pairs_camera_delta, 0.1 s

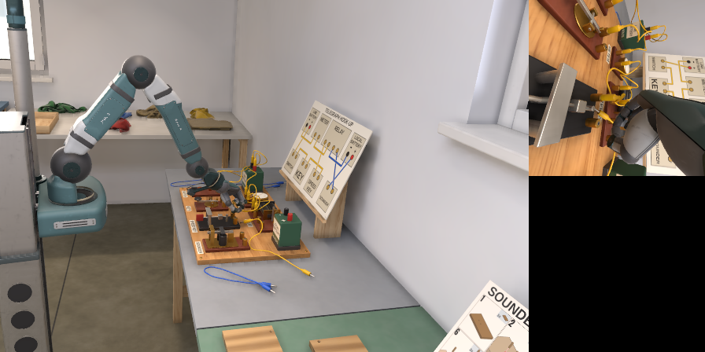R -82 130 1662, 46 89 0, 49 -26 83, 0, tips 17 40 106, 20 52 108, 6 43 70. Base. Camera 755, 7 -94 -33

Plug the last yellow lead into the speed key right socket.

position x=+0 y=+0 z=+0 rotation rx=-0.1 ry=+0.1 rz=+0.0 grip=+5 thumb thumb_x=+0 thumb_y=-9 thumb_z=+1 index index_x=-2 index_y=+11 index_z=+0 middle middle_x=+0 middle_y=+0 middle_z=+2 | base forward=+0 left=+0 turn_left=+0.0
